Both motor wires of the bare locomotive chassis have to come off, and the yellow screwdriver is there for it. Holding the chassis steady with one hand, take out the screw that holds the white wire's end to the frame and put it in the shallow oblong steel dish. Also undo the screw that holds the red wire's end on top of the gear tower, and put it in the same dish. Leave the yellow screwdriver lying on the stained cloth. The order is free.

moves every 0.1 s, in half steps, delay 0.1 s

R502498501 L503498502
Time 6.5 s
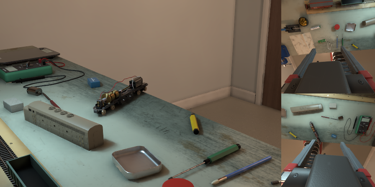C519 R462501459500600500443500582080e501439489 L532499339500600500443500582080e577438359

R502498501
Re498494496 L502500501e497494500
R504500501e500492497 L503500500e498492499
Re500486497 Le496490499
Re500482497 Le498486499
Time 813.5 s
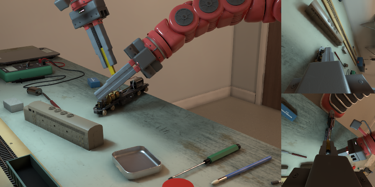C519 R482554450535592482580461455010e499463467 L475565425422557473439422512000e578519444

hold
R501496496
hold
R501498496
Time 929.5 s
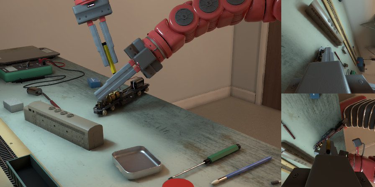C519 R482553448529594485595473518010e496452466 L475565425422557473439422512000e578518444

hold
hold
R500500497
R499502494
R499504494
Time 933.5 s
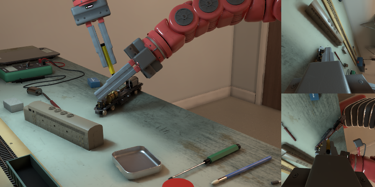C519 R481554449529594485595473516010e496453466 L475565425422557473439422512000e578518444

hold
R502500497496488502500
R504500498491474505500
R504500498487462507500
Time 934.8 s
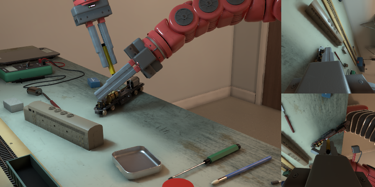C519 R481554449529595485589479541010e495452467 L475565425422557473439422512000e578518444

R503500500488462506500
R503500500487460507500
R503500500491470505500
R503500500495482503500
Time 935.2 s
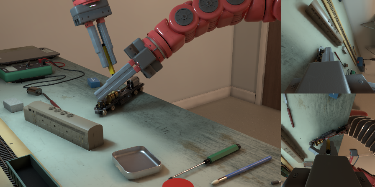C519 R481554449529594485581484556010e495452467 L475565425422557473439422512000e578518444

hold
hold
hold
R503500500496486502500
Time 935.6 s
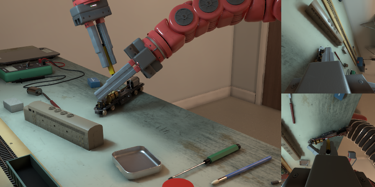C519 R481554449529594485577486563010e495452467 L475565425422557473439422512000e578518444

R503500500492472504500
R503500500488462506500
R504500501487460507500
R504500501491470505500
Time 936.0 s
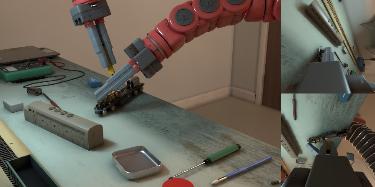C519 R481554449530594485569490572010e494452467 L475565425422557473439422512000e578518444

R506500499
hold
hold
hold
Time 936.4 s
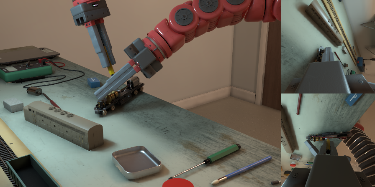C519 R481554449529595485559494580010e494452468 L475565425422557473439422512000e578518444

hold
hold
hold
hold
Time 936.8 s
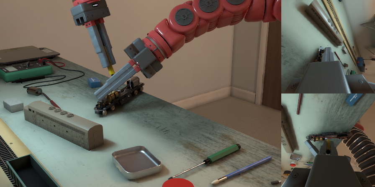C519 R481554449529595485559494580010e494452468 L475565425422557473439422512000e578518444

hold
hold
hold
hold
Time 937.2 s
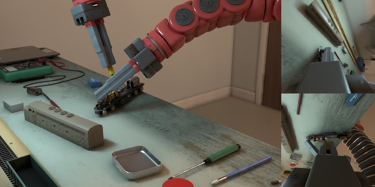C519 R481554449529595485559494580010e494452468 L475565425422557473439422512000e578518444

hold
R504498501
R502498501
R500496500
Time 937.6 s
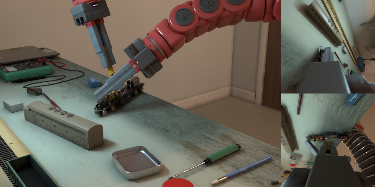C519 R481554449529595485559494580010e494452468 L475565425422557473439422512000e578518444

R499494502
hold
hold
hold
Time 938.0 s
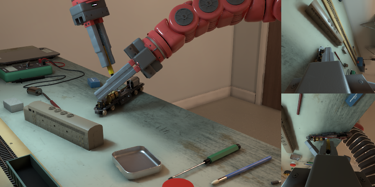C519 R481554449529594485559494580010e494452468 L475565425422557473439422512000e578518444

hold
R504496498506514499500
R506496499510530497500
R506496499514542495500
R504498501515546494500
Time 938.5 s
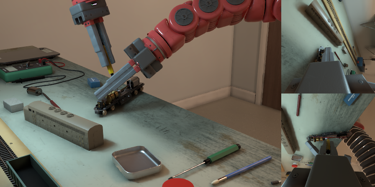C519 R481553449529595485564492576010e494451467 L475565425422557473439422512000e578518444

R503498500515546494500
R503498500515546494500
R506498499515546494500
R506498499515546494500
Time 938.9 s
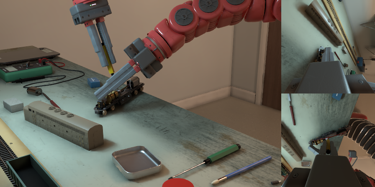C519 R481553449529595486581484556010e495452467 L475565425422557473439422512000e578518444

R506498499515546494500
R506498499515546494500
R503498500515546494500
R503498500515546494500
